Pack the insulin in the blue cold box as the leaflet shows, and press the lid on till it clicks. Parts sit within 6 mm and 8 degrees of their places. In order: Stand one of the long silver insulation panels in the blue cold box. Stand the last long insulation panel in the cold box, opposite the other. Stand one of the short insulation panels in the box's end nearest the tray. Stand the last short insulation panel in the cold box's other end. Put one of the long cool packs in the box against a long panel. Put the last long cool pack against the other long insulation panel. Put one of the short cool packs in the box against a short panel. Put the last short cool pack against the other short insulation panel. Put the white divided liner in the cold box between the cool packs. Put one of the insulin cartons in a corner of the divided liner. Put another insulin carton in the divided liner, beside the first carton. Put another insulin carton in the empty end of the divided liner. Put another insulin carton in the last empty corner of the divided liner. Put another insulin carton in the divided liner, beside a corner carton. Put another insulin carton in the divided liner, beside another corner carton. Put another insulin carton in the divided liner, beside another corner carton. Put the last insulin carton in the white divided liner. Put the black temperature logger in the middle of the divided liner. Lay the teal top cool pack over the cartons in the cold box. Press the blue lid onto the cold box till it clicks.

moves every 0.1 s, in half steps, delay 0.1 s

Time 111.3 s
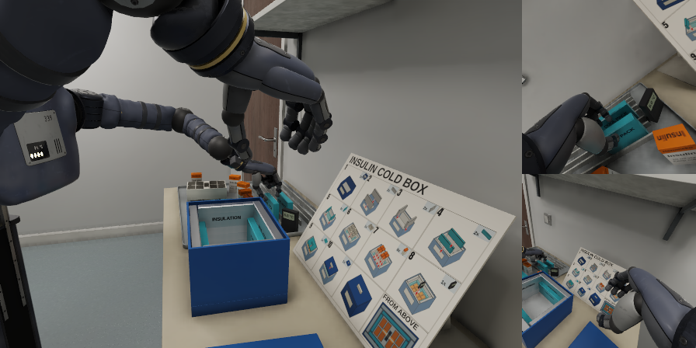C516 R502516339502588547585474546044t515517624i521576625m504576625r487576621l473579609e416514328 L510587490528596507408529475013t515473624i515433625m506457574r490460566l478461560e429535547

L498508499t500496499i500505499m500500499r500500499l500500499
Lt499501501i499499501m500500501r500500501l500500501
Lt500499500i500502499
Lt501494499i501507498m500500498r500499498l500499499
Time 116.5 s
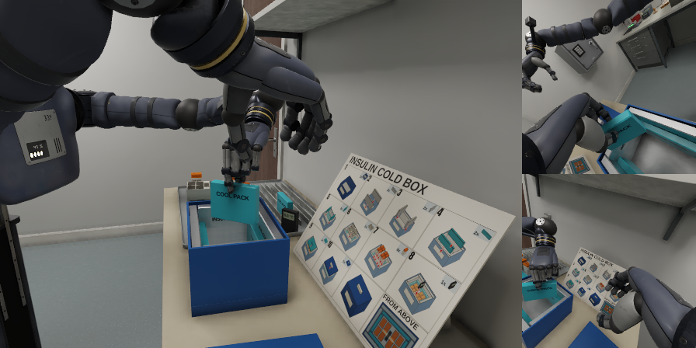C516 R502516339502588547585474546044t515517624i521576625m504576625r487576621l473579609e415514328 L488550400492598480536521591005t515468624i516439624m507455563r490458556l478459551e451524486

hold
L501524503503498499500
L501550503505496498500
L501570503503496499500e499530513
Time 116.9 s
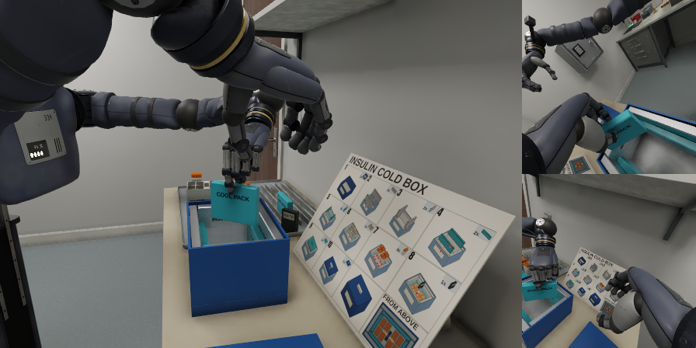C516 R502516339502588547585474546044t515517624i521576625m504576625r487576621l473579609e416514328 L488552401493598481536520591005t515468624i516439624m507455563r490458556l478459551e451524486

L501580503499496502500e497538514
L499578502495490502500e496550522
L501568498489482500500e492554536
L501548496487472501500e493544546
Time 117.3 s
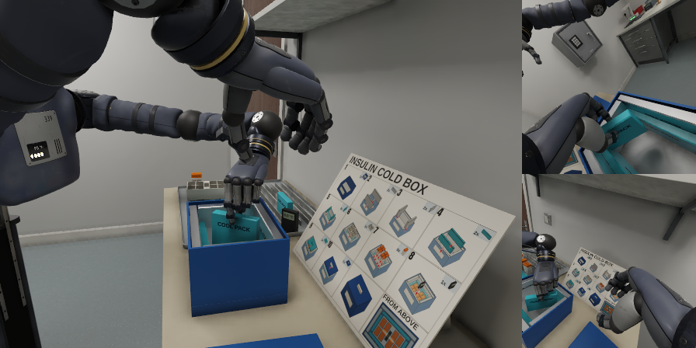C516 R503516339502588547585474546044t515517624i521576625m504576625r487576621l473579609e416514328 L489569401493598481531521593005t515468624i516439624m507455563r490458556l478459551e450533489

L498530495485468500500
L498522495485466500500
L498520493485466500500
L501518492485466500500
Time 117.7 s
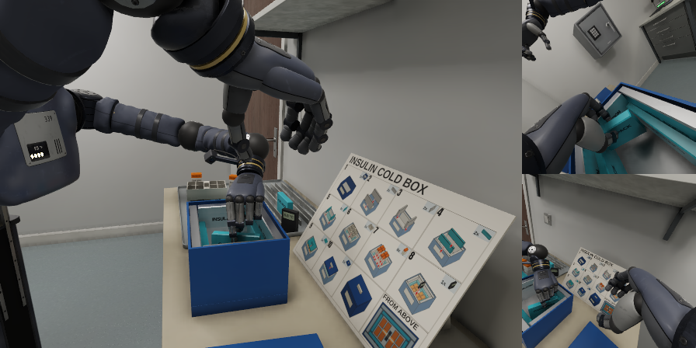C516 R502516339502588547585474546044t515517624i521576625m504576625r487576621l473579609e416514328 L489577399498595469509531595005t515468624i516439624m507455563r490458556l478459551e448542500

L501518492485464500500
L498520493485466500500
L498518495487472501500e494500526
L497520497491482501500
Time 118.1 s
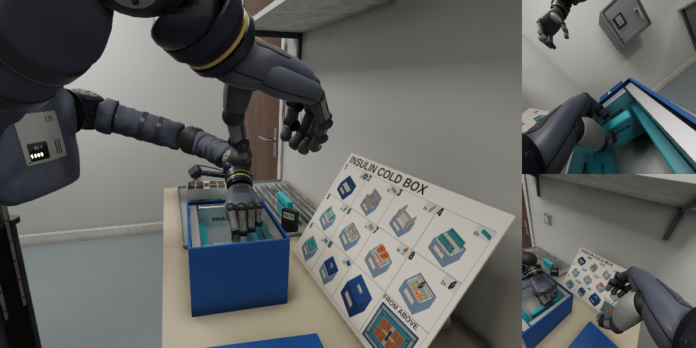C516 R503516339502588547585474546044t515517624i521576625m504576625r487576621l473579609e416514328 L490581397507591459484541590005t515468624i516439624m507455563r490458556l478459551e446546508

L499520497
L500514500
Lt503487496i501510497r500499500
hold
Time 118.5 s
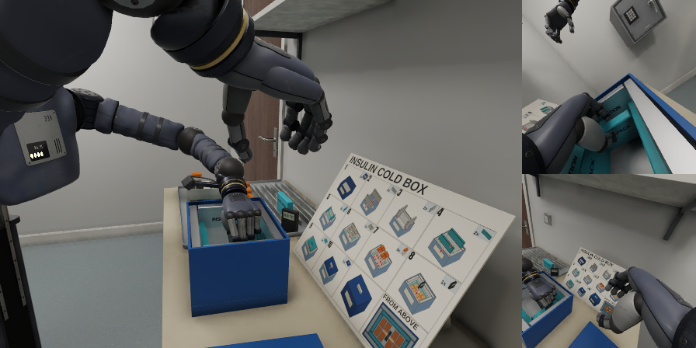C516 R502516339502588547585474546044t515517624i521576625m504576625r487576621l473579609e416514328 L489585396510589456477545586005t515468624i516439624m507455563r490458556l478459551e445547509

hold
L500502500t501493498i501505499
Lt499500500i501500500r500501500
Lt499501500i500499500
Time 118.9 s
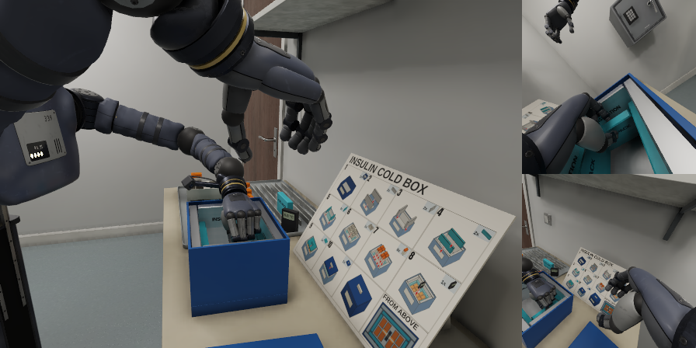C516 R502516339502588547585474546044t515517624i521576625m504576625r487576621l473579609e416514328 L489585396510589457477545587005t516468624i516439625m507455563r490457556l478459551e445547509

Lt500501500
L502496501496500499500
L501484503488500497500
L499480502486500497500t500495499i500502499m500501511r500502509l501502508
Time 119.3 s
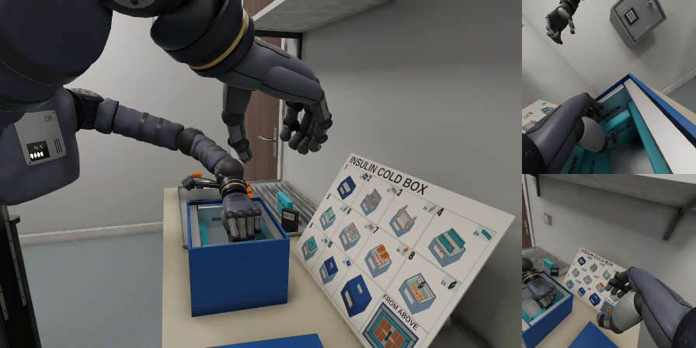C516 R502516339502588547585474546044t515517624i521576625m504576625r487576621l473579609e416514328 L489585396511588455478547586008t515469624i516437625m507455563r490458556l478459551e445548510

L498488499492500499500t501490497i501507498m500501508r500501507l501502506
L500492496t501485496i501512497m500500503r500500502l500500502
L500498494t501489497m500500497l500500498
L501488496t500496499i500504499l500500498
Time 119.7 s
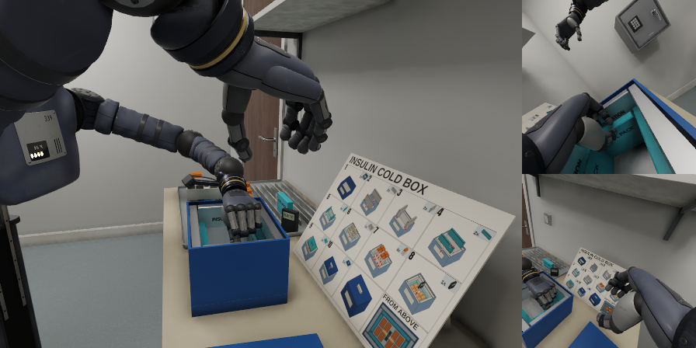C516 R502516339502588547585474546044t515517624i521576625m504576625r487576621l473579609e416514328 L490582396512586450478552583000t516462622i516441624m507456569r490459562l479460556e444550511

L502466501t500500501i500501499m500499498r500499498l500499498
L508440507502496501500t500504501r500499499l500499499
L516420513504492500500t499509502i499493502m500500502r500500502l501500502e517434511
L529416520508486501500t500512501i499490502m500502504r500502504l501502503e517422511
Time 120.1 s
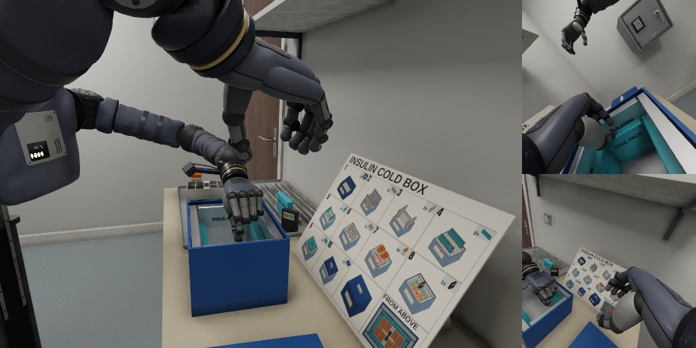C516 R503516339502588547585474546044t515517624i521576625m504576625r487576621l473579609e416514328 L491573397513586451476551583000t516461623i516443623m507456567r490458559l478459554e445545511

L542428529509480504500t499512502i499490502m499500504r500503504l500501502e510432513
L551448539511476504500m499500502r500501503l500500502e507440509
L556466548515472506500m500500502r500500502l500500502e503452510
L559482553514468508500t500502500m500500502e502460507
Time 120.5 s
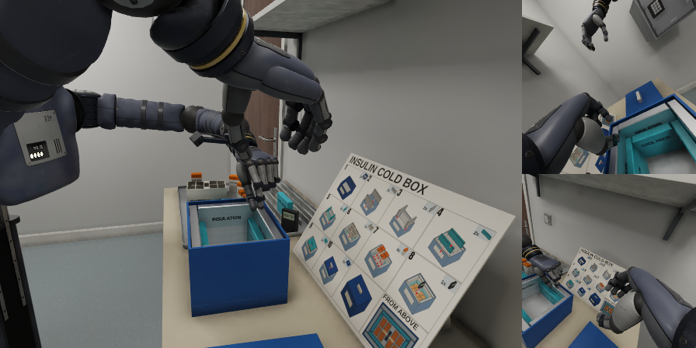C516 R502516339502588547585474546044t515517624i521576625m504576625r487576621l473579609e416514328 L501559404517590461462543582014t515474625i515432625m506456571r490461564l478460557e448530514

L556494554514468508500i500499500m500500502r500499502l500500502
L554504555514468508500m500500502
L549508556513468510500m500500502
L546508559513468511500
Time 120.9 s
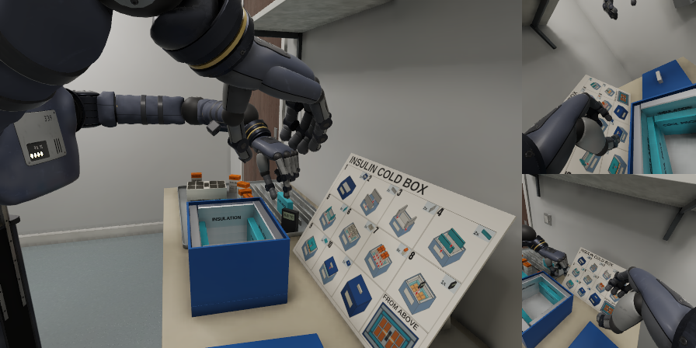C516 R502516339502588547585474546044t515517624i521576625m504576625r487576621l473579609e416514328 L513558417519595475440531574016t515475624i515431626m506457573r490460566l478461559e448523515

L541508559513468511500
L536508561513470511500e500476500
L533508563512470513500e500480500
L530508566510468513500e499484502
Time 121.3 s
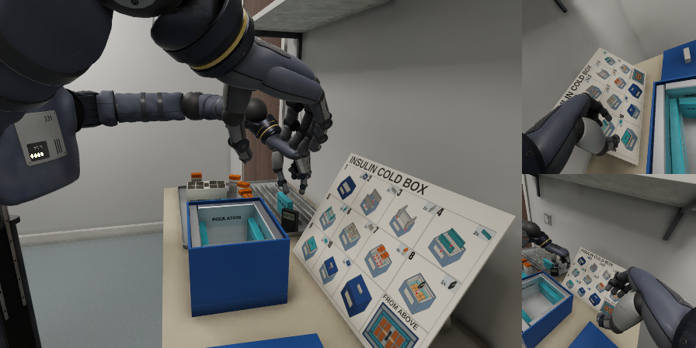C516 R502516339502588547585474546044t515517624i521576625m504576625r487576621l473579609e416514328 L522560431514598488422519559016t515475624i515431626m506457574r490460566l478461560e448519516

L524510565509468514500e499486502
L521510568509468514500
L518508569508468514500
L515512572507468516500
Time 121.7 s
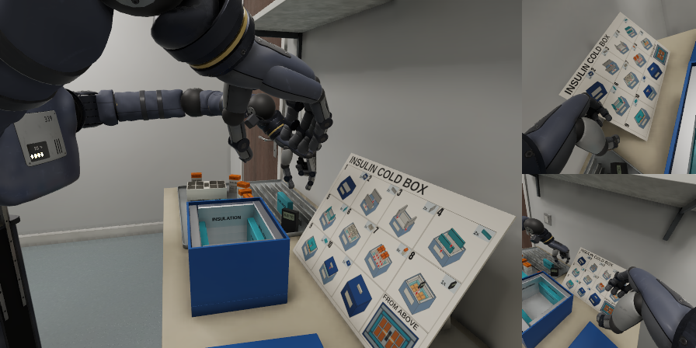C516 R503516339502588547585474546044t515517624i521576625m504576625r487576621l473579609e416514328 L527563446505600497408506539016t515475624i515431626m506457574r490460566l478461560e448516517

L510512573507468516500
L506514573504470517500
L503516574504470517500
L498518577502468516500e493494519
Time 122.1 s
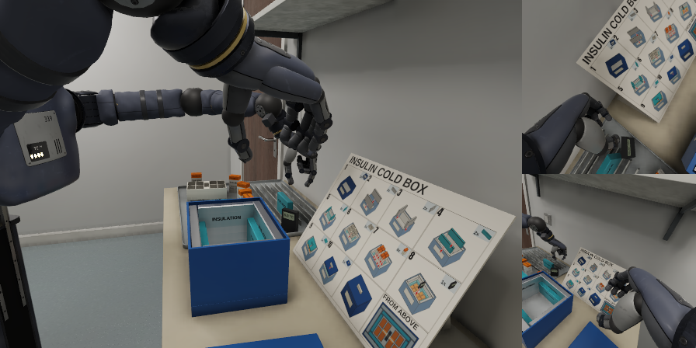C516 R502516339502588547585474546044t515517624i521576625m504576625r487576621l473579609e416514328 L528565463493600500401493516016t515475624i515431626m506457574r490460566l478461560e447516519

L493520579502468516500
L489522582502468518500
L487528583500468517500
L485536578499472514500
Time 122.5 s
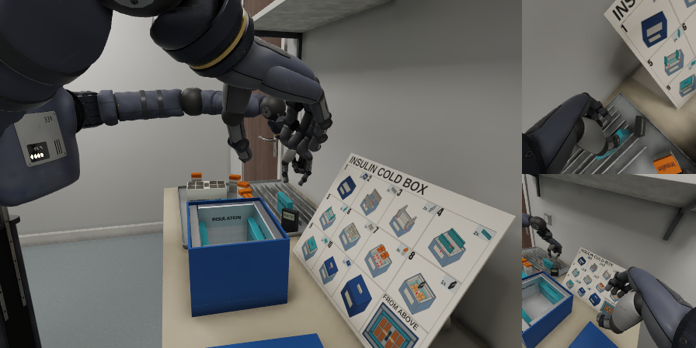C516 R502516339502588547585474546044t515517624i521576625m504576625r487576621l473579609e416514328 L526570480480598498402480491016t515475624i515431626m506457574r490460566l478461560e445516524

L482544568499476514500
L485542550498482510500
L492532525500490504500
L497518507
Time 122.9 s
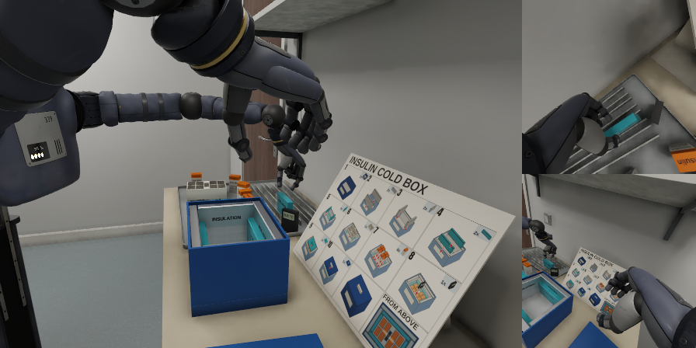C516 R502516339502588547585474546044t515517624i521576625m504576625r487576621l473579609e416514328 L523579493472596492407471475016t515475624i515431626m506457574r490460566l478461560e442520530

L500506500500500500500
hold
hold
hold
L498518499
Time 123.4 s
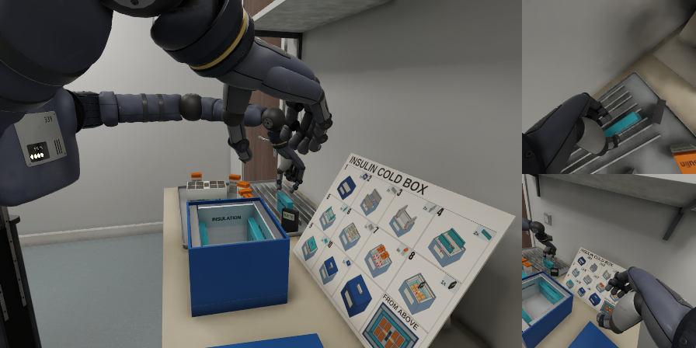C516 R502516339502588547585474546044t515517624i521576625m504576625r487576621l473579609e416514328 L523581494472596492408471475016t515475624i515431626m506457574r490460566l478461560e442521530

L499538497t500497500i500504500e504510495
L499544497499500502500t500495499i500505499r500500499
L501534498t500497500i499503500r500501500
L500520500t500495499i500504499r500500499
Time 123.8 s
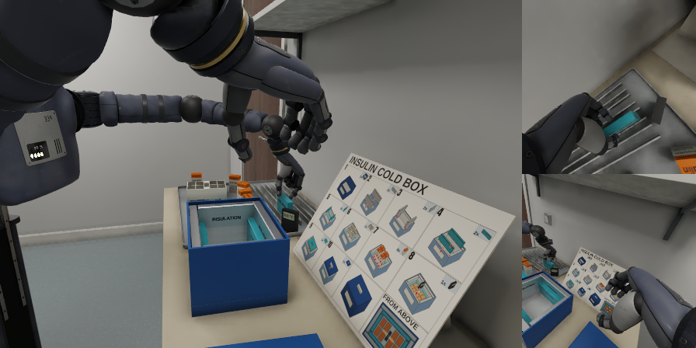C516 R502516339502588547585474546044t515517624i521576625m504576625r487576621l473579609e416514328 L522587493472596492408471475013t515473624i515434625m506457574r490460566l478461560e443523530

Lt500501500i500499500r500500501
Lt500501500i500500501
Lt500498501i500502501
L500500500i500504500
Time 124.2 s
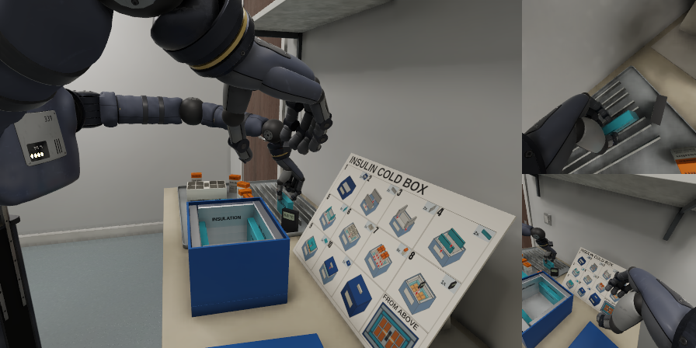C516 R502516339502588547585474546044t515517624i521576625m504576625r487576621l473579609e416514328 L522590493471596492408470475011t515471624i515435625m506457574r490460566l478461560e443525529

Lt500496500i500507499
Lt500499500r500500499
Lt501493498i501506498m500500499
Lt501487496i502510496m500500497r500500497l501500498
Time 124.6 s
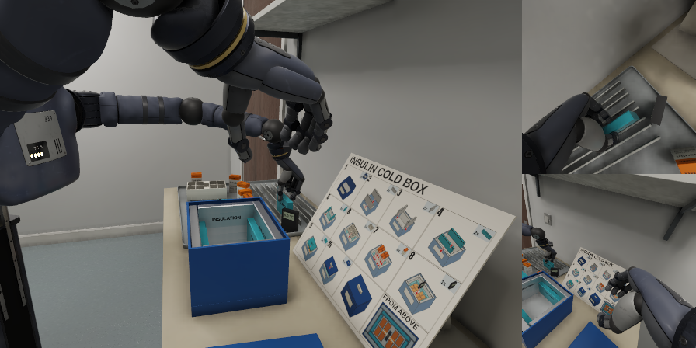C516 R502516339502588547585474546044t515517624i521576625m504576625r487576621l473579609e416514328 L522590493471596492408470475008t515470625i515438626m506457574r490460566l478461560e443525529

L500496500t501483494i502514495r500500497
L501474496t501485495m500500497r500500497l501500497
L502450490501502498500m500500497r500500497
L503428475501506498500t501487496m500500497r500500497l501500498
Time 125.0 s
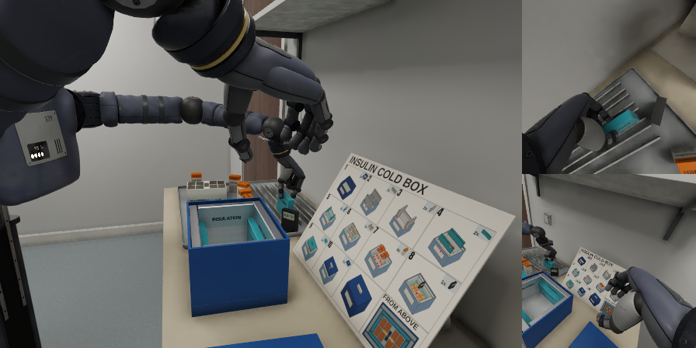C516 R503516339502588547585474546044t515517624i521576625m504576625r487576621l473579609e416514328 L523586493472596492408471475004t515467624i515438625m506456571r490460563l479460557e443524529

L506416462500510500500i502515495m500500497r500500497l500500498
L509414443500516500500e518460460
L511420427501520498500m500500497r500500497l500500498e517460451
L509430416501524498500e519466441
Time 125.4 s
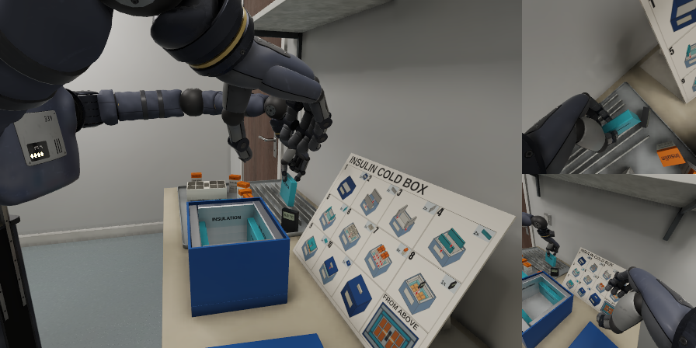C516 R502516339502588547585474546044t515517624i521576625m504576625r487576621l473579609e416514328 L525569483472596495405472484004t515467624i515438625m507456568r490460560l479460555e445517525

L503438409501528498500m500500497r500499497l500499498
L493446407501530498500
L486450404499532497500m500499498l500499498
L473456405499534497500
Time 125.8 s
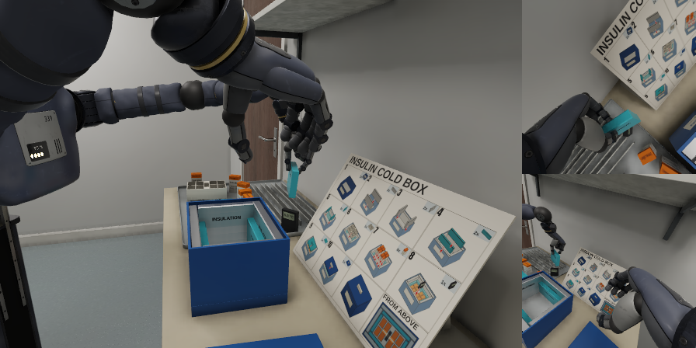C516 R503516339502588547585474546044t515517624i521576625m504576625r487576621l473579609e416514328 L525556463473596502404473505004t515467624i515438625m507456565r491459557l479459552e448510512

L461460407500536496500m500499498r499499499l500499499e503482471
L446466412500538496500e500480485
L435470419497536497500e498482495
L425474428496536499500i503516495r500498499
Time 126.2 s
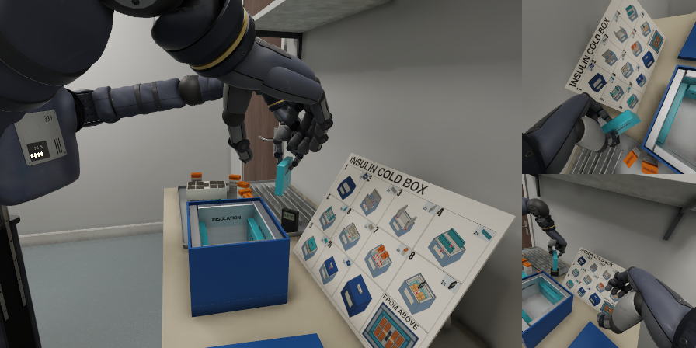C516 R503516339502588547585474546044t515517624i521576625m504576625r487576621l473579609e416514328 L515548443477597509408476531005t515467624i515438625m507455563r490458556l478458551e449507505

L415478437498536499500
L406486448499534497500
L403494456499530497500
L412508466498526499500e497500518
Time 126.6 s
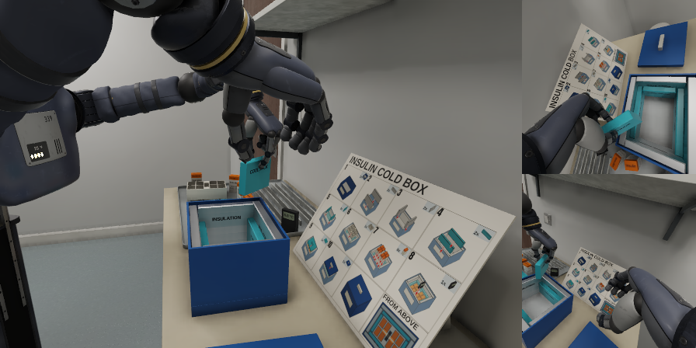C516 R503516339502588547585474546044t515517624i521576625m504576625r487576621l473579609e416514328 L496544430482598513419478555005t515467624i516438626m507455562r490457555l478458551e448505507

L428524476497520501500e498504516
L455528489497512501500
L483524495499506502500
L496514499
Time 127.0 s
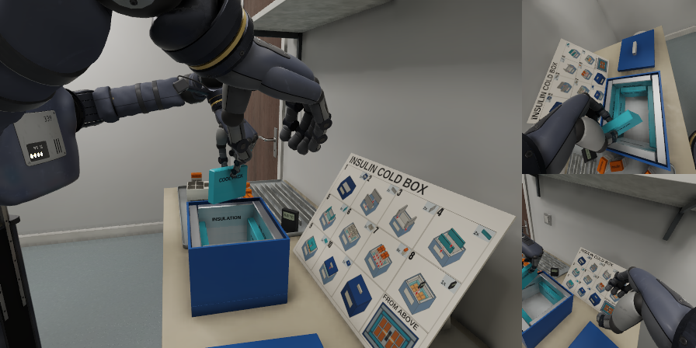C516 R502516339502588547585474546044t515517624i521576625m504576625r487576621l473579609e416514328 L483548425485598514427479565005t515467624i516438626m507455562r490457555l478458551e448506511

L498504499
hold
hold
Lt503488497
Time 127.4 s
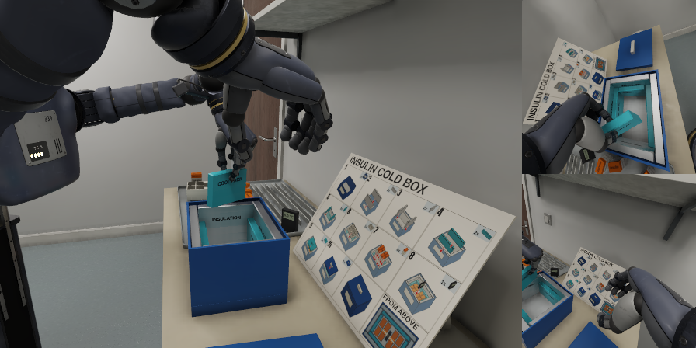C516 R502516339502588547585474546044t515517624i521576625m504576625r487576621l473579609e416514328 L483550425484598514428479566005t515467624i516438626m507455562r490457555l478458551e448507510

hold
hold
L499522502498496495500
L499550502495492490500
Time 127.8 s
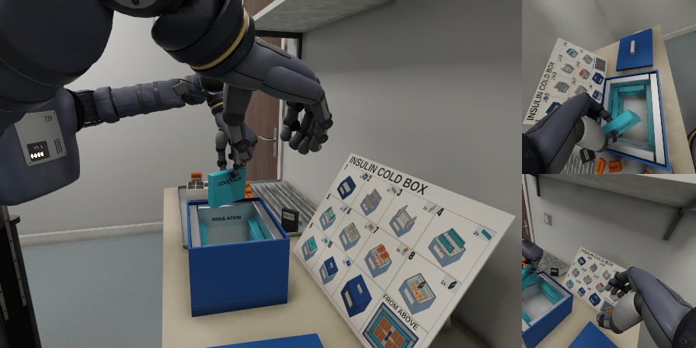C516 R503516339502588547585474546044t515517624i521576625m504576625r487576621l473579609e416514328 L483550425485598514427479565005t516468624i516439626m507455562r490457555l478458551e448507510

L501572503498492493500
L501580503501498498500
L500578500506510502500t501487496i502514495
L499568502509520506500e504524491
